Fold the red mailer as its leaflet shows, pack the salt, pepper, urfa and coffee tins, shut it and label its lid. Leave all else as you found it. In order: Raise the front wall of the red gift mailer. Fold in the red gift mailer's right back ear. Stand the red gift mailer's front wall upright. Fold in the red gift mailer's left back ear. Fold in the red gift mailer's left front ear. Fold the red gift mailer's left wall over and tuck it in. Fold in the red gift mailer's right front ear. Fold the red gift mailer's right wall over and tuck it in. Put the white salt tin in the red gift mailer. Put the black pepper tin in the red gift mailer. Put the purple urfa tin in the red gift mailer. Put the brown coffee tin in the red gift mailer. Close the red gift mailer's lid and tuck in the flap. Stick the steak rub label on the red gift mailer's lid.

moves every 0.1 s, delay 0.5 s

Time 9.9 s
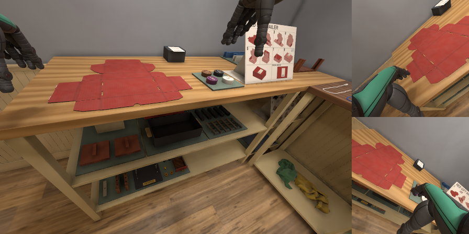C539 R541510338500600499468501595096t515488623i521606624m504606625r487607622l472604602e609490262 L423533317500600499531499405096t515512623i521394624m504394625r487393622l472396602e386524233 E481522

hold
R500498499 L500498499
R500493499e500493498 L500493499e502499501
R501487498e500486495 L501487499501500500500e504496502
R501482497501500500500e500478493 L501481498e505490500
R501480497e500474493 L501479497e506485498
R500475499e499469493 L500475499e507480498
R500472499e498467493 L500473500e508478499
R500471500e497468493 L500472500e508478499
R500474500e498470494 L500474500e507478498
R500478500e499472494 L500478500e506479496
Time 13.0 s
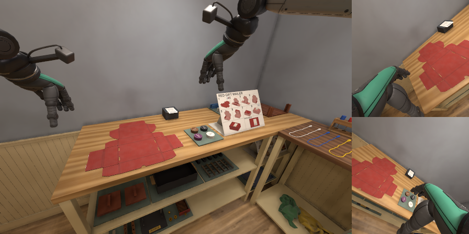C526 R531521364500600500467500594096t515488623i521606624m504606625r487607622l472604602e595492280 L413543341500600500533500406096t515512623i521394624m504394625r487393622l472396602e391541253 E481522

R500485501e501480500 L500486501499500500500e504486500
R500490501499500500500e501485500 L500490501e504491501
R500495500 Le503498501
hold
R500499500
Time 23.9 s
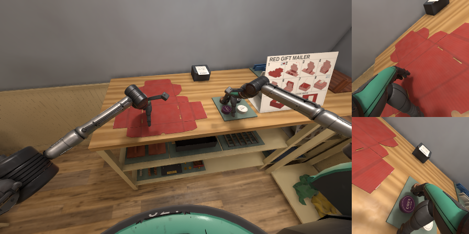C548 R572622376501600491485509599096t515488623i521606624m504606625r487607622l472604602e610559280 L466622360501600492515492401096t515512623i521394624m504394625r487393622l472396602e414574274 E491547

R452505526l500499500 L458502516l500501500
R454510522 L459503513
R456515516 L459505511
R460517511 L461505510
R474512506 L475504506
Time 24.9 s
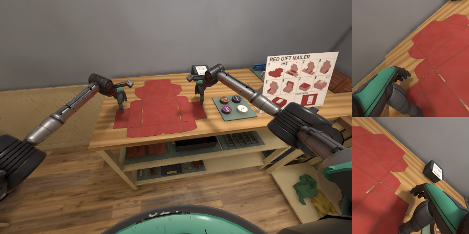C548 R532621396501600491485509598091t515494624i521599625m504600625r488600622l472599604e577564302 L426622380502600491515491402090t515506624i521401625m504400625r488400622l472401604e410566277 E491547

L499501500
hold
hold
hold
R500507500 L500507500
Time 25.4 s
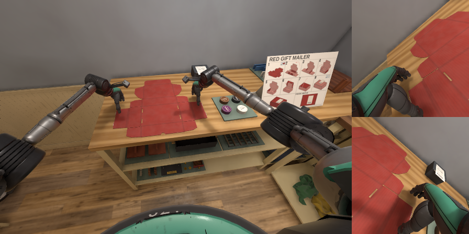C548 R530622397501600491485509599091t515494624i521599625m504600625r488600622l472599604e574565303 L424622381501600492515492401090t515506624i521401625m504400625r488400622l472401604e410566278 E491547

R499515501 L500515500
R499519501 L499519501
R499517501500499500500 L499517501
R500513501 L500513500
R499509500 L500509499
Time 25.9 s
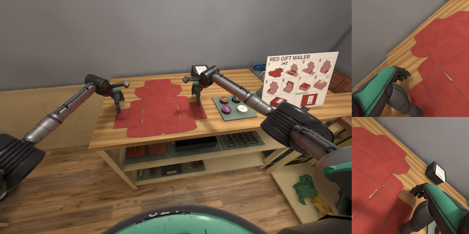C548 R530622397501600491485509599091t515494624i521599625m504600625r488600622l472599604e574565303 L424622381501600492515492402090t515506624i521401625m504400625r488400622l472401604e410566277 E491547

R499507500 L500506500
R500506499 L500506500
hold
R501504499
hold
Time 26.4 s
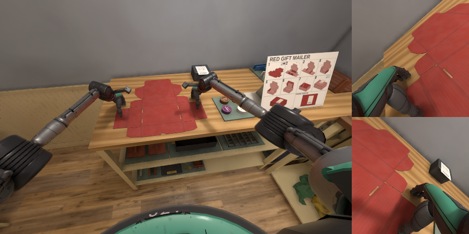C548 R529630397501600491485509598091t515494624i521599625m504600625r488600622l472599604e571566302 L424630381501600492515491402090t515506624i521401625m504400625r488400622l472401604e413568278 E491547

hold
R502503491e511501497 L501502491e490501494
R503502482e521503492 L503502481
R504502473e528506487 L503502471499499500500
R504502468m500497501 L504502465m500503501
R505503464499499500500m500496501 L504502461
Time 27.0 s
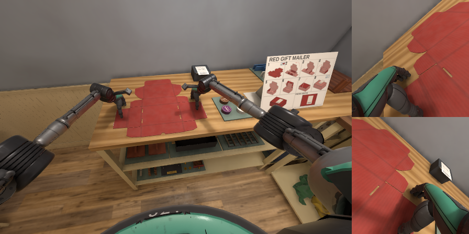C548 R529631398501600493484507599090t515494624i521599625m504599625r488600622l472599604e570567303 L423632381501600492515492401090t515506624i521401625m504400625r488400622l472401604e413568278 E491547

R505503463 L504502460498499500500m500504501
R504503463498499500500i500499500m500495501 L504503459
R504503464498499500500 L504503459498499499500i500501500
R504503465498498499500 L504503460498499499500
R504503467m501495501 L504503463
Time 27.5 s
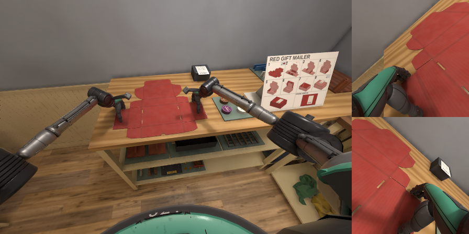C548 R530631389501600493484507599092t515494624i521600625m504602625r488600622l472599604e580569298 L425632371501600493516493402091t515506624i521400625m504399625r488400622l472401604e405571270 E491547

R503503471 L503503468498499500500m500504501
R503503475 L503503472i500501501e488495484
R502504479497499500500e511495493 L502503477498499500500e490495488
R502502484 L502502482m500504500
R501496492 L501496491
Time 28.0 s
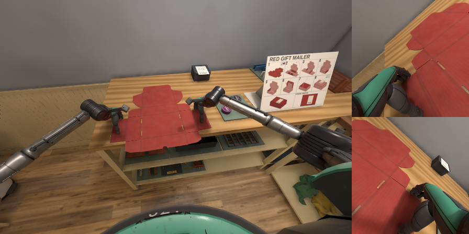C548 R532631371501600494482506598091t515494624i521600625m504601625r488600622l472599604e594571288 L427632352501600493517493402091t515506624i521400625m504400625r488400622l472401604e394573255 E491547

R501489498t500504500i500496500m499496500r500497500l501491504 L500488498t500497500i500502500m500501500r500503500l500515505
R500482502t500509500i500491500m499493499r500492500 L499482502t500491500i500499500m500497500r500508500l500521505
R500482501t500506500i500494500m500496499r500490500 L499482501t500488500r500512500l501521503
R500489500t500505500i500494500m500495500r500495500l500498501 L500489500t500489500r500512500l501514500
Rt500505500m500498500r500496500 Lt499489500i500499500r500512500l500512500
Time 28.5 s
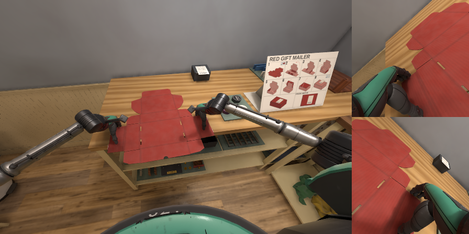C548 R533631360502600493481507598091t515494624i521599625m505600625r488600622l472599604e601569283 L429631340501600493519493402090t515506624i521400626m504401626r488400622l472401604e388571246 E491547

R500499500t500519500i500490501m500495500r500498500 Lt499489500r500512500l500505500
Rt500505500i500497500m500498500 L500500500t500490500i500499500r500512500l500505500
Rt500497500i500502500 Lt500491500i500498500r500512500l500503500
Lt500491500i500498499r500512500
Rt500495500i500502500 Lt500491500r500505500
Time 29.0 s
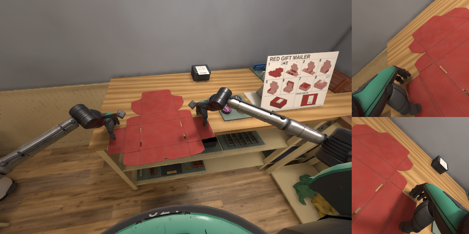C548 R534625360502600491481509598075t515502624i521591625m504592625r488591622l473591608e602567284 L428625339501600492519492402079t516494624i521400626m504400626r488412622l473425609e387569247 E491547

Lt500491500r500504500
Lt501492498i500509502m500505500r500472500l500471498
Lt500501500i500505501m500502500r500492501l499487502
Lt500499500i500508500m500507500r500508499l501505498
Lt500500501i500509499m500510500r500512499l501509499
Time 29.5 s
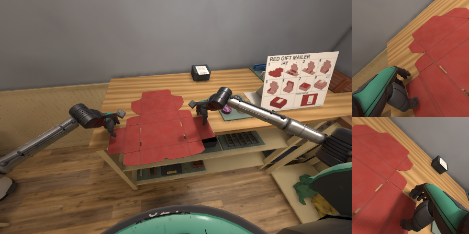C548 R534625360502600491481509598066t515507625i521588626m504588625r488589622l473591609e602567284 L429625339501600491519491402065t515479625i521398625m504400626r488432622l472434609e387569247 E491547

Li500510499m500512499r500507499l501504498
Li500511500m500512500r500505499l500504500
Li500513500m500512500l500505500
Li500513500m500512500l500505500
R492497494504498502500 L501499503500505499500i500512500m500512500r500501500l500504500
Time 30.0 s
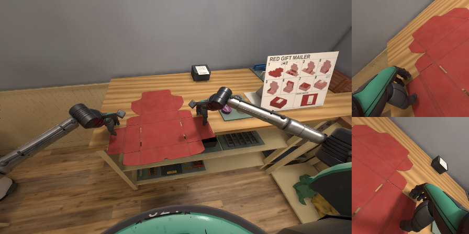C548 R534625360502600491481509598068t515506625i521588626m504588625r488589622l473591609e602567284 L429625339501600491519491402053t515471624i521404626m504404626r487426623l472422611e387569247 E491547

R482494485510496504500 L503499507501513499500i500512500m500512500
R475492478514496505500 L504498509501519499500t500490497i500504499m500502499r500496500l500498500
R472492477515497506500 L505498510501520500500t499500500i500501500m500501500r500500501l500501500
R472492477515498506500 L505498510501520500500t500501500i500502500m500501500r500501500
R472493478515498505500 L505498510501520499500t501489496i500509498m500506499
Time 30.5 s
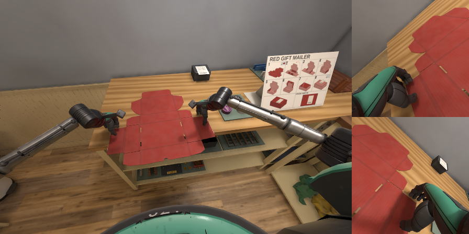C548 R534625360502600491481509598068t515506625i521588626m504588625r488589622l473591609e602567284 L429625339501600491519491402031t515470625i521424625m504424625r487436621l472431609e387569247 E491547

R472492478515498505500 L505498510501520499500t500502500i500501500m500501500
R472492478515497505500 L505498510502520499500t500504501i500499501m500500501
R472492477515495504500 L505499510502520499500t501495499i500503500m500502500
R472493477515494504500e495513490 L505499510501520499500t500504501i500501500m500502500
R472494477515493504500 L505498510501521499500m500502500
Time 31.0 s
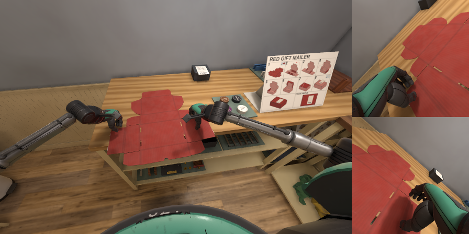C548 R522621351493599513476486596068t515505625i521588626m504588625r488589622l473591609e605570278 L430624344500600492490492401020t515467624i521433625m504432625r487435622l472433609e387567249 E491547

R471494477515491504500 L505498510501521500500
R471496475514490504500 L505498510501520500500
R470498474513490504500 L505498510501520499500
R469503472510490503500 L504498510501520499500
R468507470507490502500e488513493 L504498510502520499500
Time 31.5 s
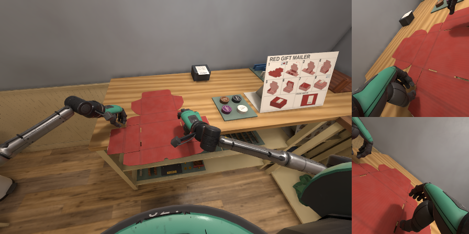C548 R507617340484591538472459587068t515505625i521588626m504588625r488589622l473591609e603578272 L433624349500600495456495410010t516462623i521438625m504436625r487436621l472434609e389566254 E491547

R468511468504491502500 L505499510502520500500
R469514468502492501500 L505499510501521500500
R469515468500495500500 L505499510501521500500
R470515469 L504498510501520499500
R478511477 L504498510501520499500
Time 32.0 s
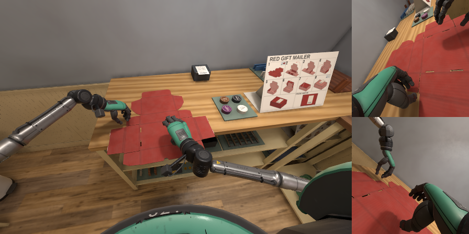C548 R491615328470579554463439570068t515505625i521588626m504588625r488589622l473591609e598585265 L435623354499600496427497432018t515469624i521437625m504437625r487436621l472434609e394567261 E491547

R489505488 L504498510501520500500
L504498508501515500500
L503499504
hold
hold
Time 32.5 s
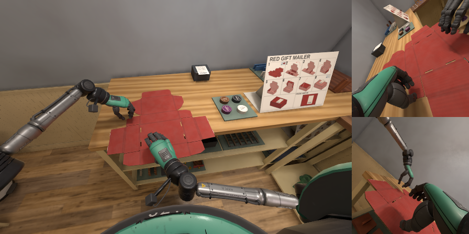C548 R475621312464577553456436563068t515505625i521588626m504588625r488589622l473591609e588593260 L438622359500600499408499462018t515470624i521437625m504437625r487436621l472434609e403566272 E491547

hold
hold
R500517500e499500501 L499513501
R499532501 L499525502
R495535506 L499527502
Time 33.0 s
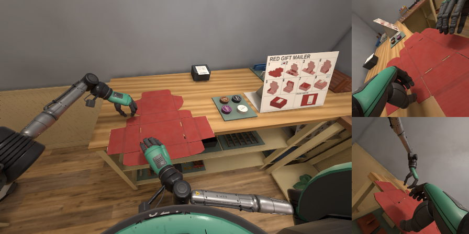C549 R472623309464577553456436563068t515505625i521588626m504588625r488589622l473591609e586595259 L439622362500600500402500481018t515470624i521437625m504437625r487436621l472434609e410563279 E491547

R491527512 L499520502
R488515518 L499515501
R487507520 L499513500i500499501
R490501516 L499510499
R495500509t502506500 L499510499
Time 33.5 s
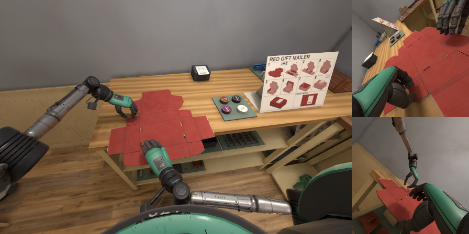C548 R472629309464577553456436563068t515506625i521588626m504588625r488589622l473591609e585596259 L439627363500600500402500481018t515470624i521437625m504437625r487436621l472434609e413564281 E491547

Rt502509501 Li500498501
Rt502511501
Rt502512501
Rt502514500 L499511499i501497501
R497497504t503515500 L499512499
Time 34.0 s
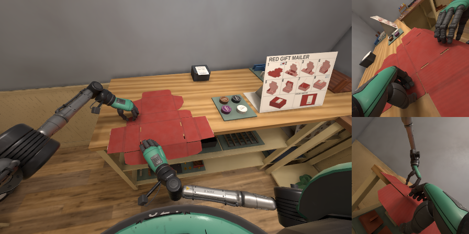C548 R467637316464577553456436563075t514498624i521588626m504588625r488589622l473591609e578598262 L438632364500600501402500481017t515469624i521438625m504437625r487436621l472434609e417564283 E491547

R498489503t503516500 Li501496501
R498478503t502516500
R498469503t501517500e505496507 Li500495501
R497464505t501517500e504495510
R497458508t501518500e503495512 Lt500500501
R496453513t501519500e501495514 Li500494501
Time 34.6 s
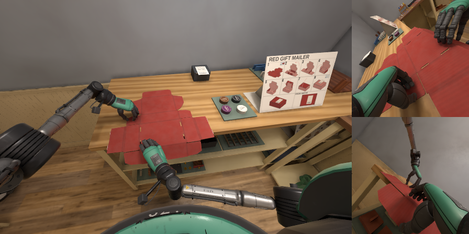C548 R467637316464577552456437563074t515499624i521588626m504588625r488589622l473591609e578598262 L438632364500600501402500481017t515470624i521439625m504437625r487436621l472434609e417564284 E491547

R495449519t501520500e497494519
R494447524t501521500e494492523 L499513499
R493449530t500520499e491490527 Li501495501
R492452535t501517499e489488529 Lt501502501
R491457540e487486530
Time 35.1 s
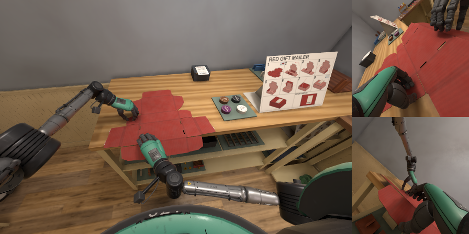C548 R467623316464577552456437564073t516501624i521588626m504588625r488589622l473591609e580596265 L438632365500600501402500481017t515470624i521438625m504437625r487436621l472434609e417564284 E491547

R491461544t502508500e486484530
R490467548t502503500e485483530
R490472550t501498501e485483528 Li500497501
R490478550t500494501e485483524 Li500498501
R491482547t500493501e486484521 Lt500503500
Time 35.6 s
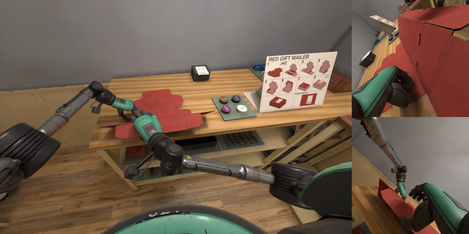C548 R465597326464577552456436563060t515513624i521588626m504588625r488589622l473591609e577591277 L438632365499600501402500481017t515469625i521436625m504437625r487436621l472434609e417564284 E491547

R492489541t499493500e488486516 Li500499501
R494494535t499495500e490489512
R495497527t498496500
R496499520t498497500
R498501512 Li499498501
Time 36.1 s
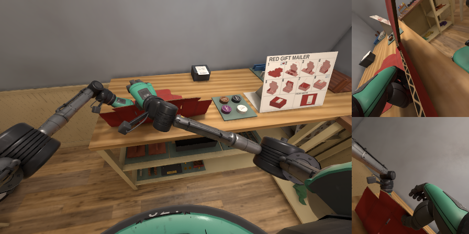C548 R461581348464577553456436563058t517515625i521588626m504588625r488589622l473591609e570583291 L439631364500600501402500481018t515469625i522435625m504437625r487436621l472434609e417564284 E491547

R499501506t498499499
Lt500500501
R499501501t498501500
R501502490t497502500 Li500497501
R504504476 Lt501500500
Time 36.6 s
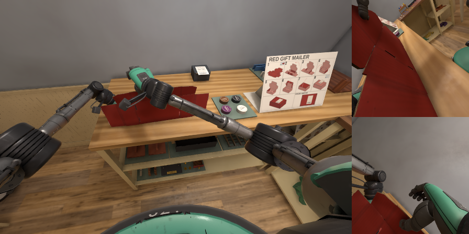C548 R458578364464577553456436563068t516506625i521588626m504588625r488589622l473591609e565578297 L439632365500600501402501481019t515471624i521437626m504437625r487436621l472434609e417564284 E491547

R507509464
R508513457t499502500e515515482
R508519454e516516479 Lt501500500i500498500
R508525454e516517476
R507531456t500502500e515518472
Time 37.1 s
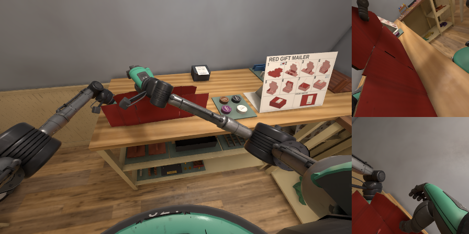C548 R458578363463576553456435563070t515504624i521588626m504588625r488589622l473591609e565578297 L439632364500600500402501481018t515470625i521437626m504437625r487436621l472434609e418564284 E491547

R506535460t501501500e514517471
R505537466t501500500e512514472
R504534473e510511476
R502522485
Lt502499501
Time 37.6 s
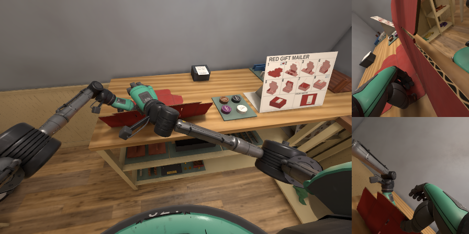C548 R462584341463576553456435562068t514505624i521588626m504588625r488589622l473591609e573586287 L439631364501600500402501481019t515470624i521436625m504437625r487436621l472434609e417564284 E491547

hold
Li500499501
hold
hold
R499502504 Lt502500500
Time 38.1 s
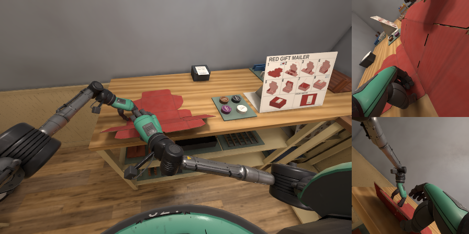C548 R465600324463576553456435563068t514506624i521588626m504588625r488589622l473590609e578592274 L439632364500600501402501481019t515470624i521436625m504437625r487436621l472434609e417564284 E491547

R499502505
R499502505
Li500499500
Rt501500500
Lt502499500
L498512498
R499506499 L498508498i499500500
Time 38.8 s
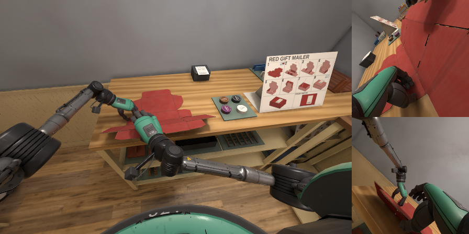C548 R466600325464576553456436563068t515506624i521588626m504588625r488589622l473591609e578592274 L439631365500600501402500481018t515470625i521436626m504437625r487436621l472434609e417564284 E491547

R500511496 L498502498t502499499
R500513495 L498493498
R500510495 L497484498t501500500i500501500
R501508495 L488472495t499501500e478493491
R501507495 L477466490t498500501i501503500m500502500r500502500l500503500e470490486
R501510495 L473467485502495500500t499497500i500505500m500505500r500505500l500505500
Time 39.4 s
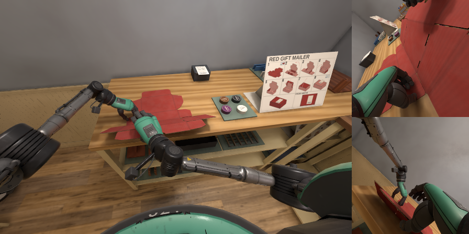C548 R466602324464577553456436563068t515505624i521588626m504588625r488589622l473591609e578593274 L439631364500600500402500481018t515469625i521436625m504437625r487436621l472434609e417564283 E491547

R501515494 L477473483503489500500t499496500i500506500m500505500l500506500
R501522492 L485483483504485500500t500495500i500506500m500505500r500505500l500506500
R501528490e502503490 L493491484505483499500t500496500i500506500m500505500r500505500l500506500
R502532491 L499497485506482499500t500496500i500506500m500505500r500505500l500506500
R502533494 L500498486506481499500t500496500i500505500m500505500r500505500
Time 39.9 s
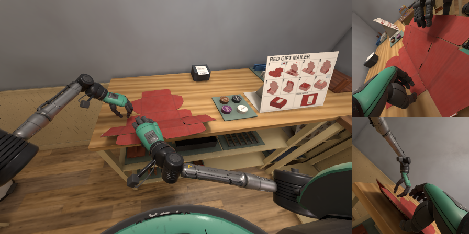C548 R466606321463577553456436563068t515505624i521588626m504588625r488589622l473591609e579594270 L433620361500600500402500481016t515469624i521438626m504438625r487437621l472436609e408562279 E491547

R501535496 L501499487505481499500t500496500m500504500r500504500
R500534498 L501500487505481500500t500495500r500503500
R500533500 L502501487506482500500t500496499i500503499m500501499
R500529502e495502498 L502501487506482500500t501485494i499509496m500504498
R500519502t499500500 L502501488505482499500t502481492i499512495m500505497
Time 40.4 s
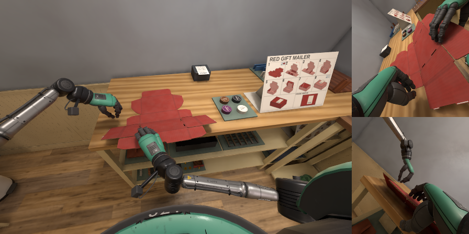C548 R467619317464577553456436563068t515505624i521588626m504588625r488589622l473591609e580595266 L427614353499600509411503454001t515463624i521447626m504446625r487445622l472445609e391563261 E491547

L502501488505481499500t502487495i499509497m500504499
L502501488506481499500t501497499i499504499m500501500
R500500500 L502500488506481500500t501500500i500503499m501500500
Ri500498500m500499500 L502500488506482500500t500499499i500502499
L502501488506482500500i500502499
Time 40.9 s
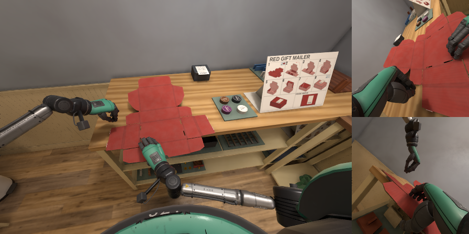C548 R467636317464576553456436563069t516505624i521589625m504589625r488589622l473590609e578598261 L428614347494598518431509428000t515457624i521449626m504451625r487449622l472447609e383562246 E491547

Rt499501501 L502501488506481499500
Ri500498500 L502501488505481499500m499500500
L502500489505481500500
Rt500501500r500499500l500499500 L502500489506481500500i500499500e507515494
Rt501511500i500494500m500497500r500495500l500495501 L502500489506481500500t501496499e509516495
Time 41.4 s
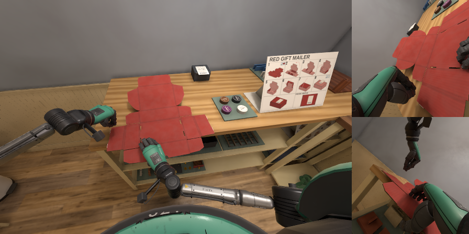C548 R467637317464576553456436563070t515505624i521589625m504589625r488589622l473590609e578598261 L429614341488596525457517412000t514460624i521451625m505451625r487449622l472447609e380562237 E491547

Rt501522499i500488500m500494500 L502501489506482500500e510517496
Rt501526497i500485499m500492499l500497500 L501500493504488500500
Rt500511499i500491500m500496499
Rt499505499i500489499m500491499r500495500l500496500 Lt501497499
Rt499498500m500492500r500489500l500490500 L500500500
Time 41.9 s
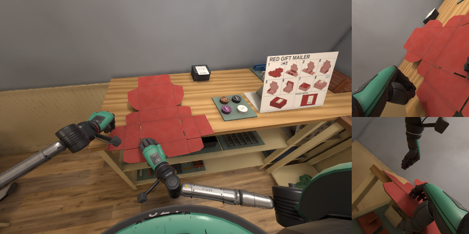C548 R467636317464576553456436563070t515504625i521589625m504589625r488588622l473589609e578598261 L430614335480594529488527404000t514460624i521451625m504451625r487449622l472447609e382568231 E491547

Rt499498501i500493500m500494501r500489500l500490500 Li501499500
Rt499498500r500492500l500493500
R501500499t500499500i500499500m500499500
R501500498t500499500
Rt500498500
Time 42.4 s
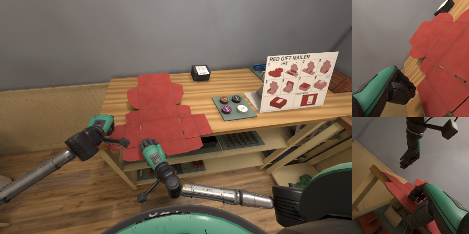C548 R467636317463576553457435563041t515523623i521578625m504580624r488581622l473583609e578598261 L430614332476592530501531405000t514461624i521451625m504451625r487449622l472447609e385573230 E491547

Ri500500501 Li500498500
Rt500499500
hold
Ri500500499r500501500
hold
